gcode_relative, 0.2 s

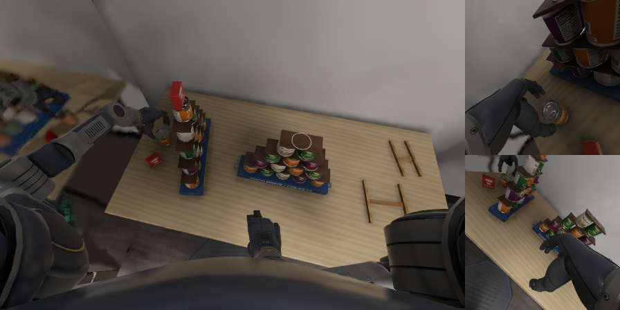R 152 -57 202, 0 0 -100, 100 0 0, 68, tips 15 5 125, 24 88 125, 6 88 126, -10 40 66, -21 39 59. L 581 302 92, -1 0 -100, -86 51 1, 68, tips 15 -5 124, 24 -88 126, 6 -89 125, -10 -40 66, -21 -39 60. Base. Head 0 63. Camera 96 1 812, 45 0 -89, 0 -100 0

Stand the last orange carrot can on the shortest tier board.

T1 G91 G1 X0.0 Y0.0 Z0.0 A0.0 B0.0 C0.0 S68.2
T2 G91 G1 X1.3 Y-0.3 Z-1.6 A0.0 B0.0 C0.0 S68.3
